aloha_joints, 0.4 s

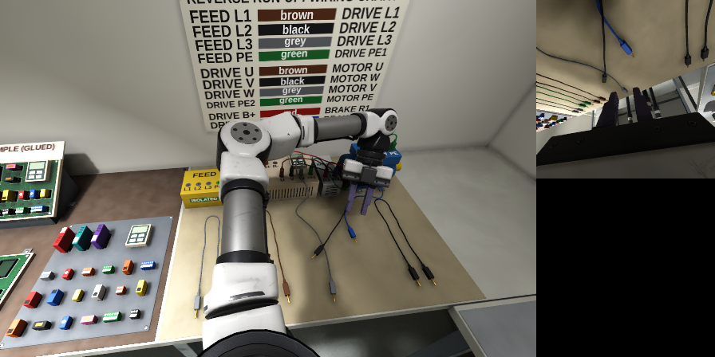R joints -6 100 100 80 53 104 128, 626 -277 122, -50 23 -83, -38 -92 -2, 26. Torso joints 664. Base. Head -6 43. Camera 252 -8 608, 72 -7 -69, -10 -100 0
[-0.105, 1.752, 1.745, 1.399, 0.922, 1.823, 2.235, 0.24, 0.664, 0.000, 0.000, 0.000, -0.099, 0.759]

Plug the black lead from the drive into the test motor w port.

[-0.104, 1.759, 1.890, 1.409, 0.802, 1.868, 2.378, 0.24, 0.662, 0.000, 0.000, 0.000, -0.099, 0.759]
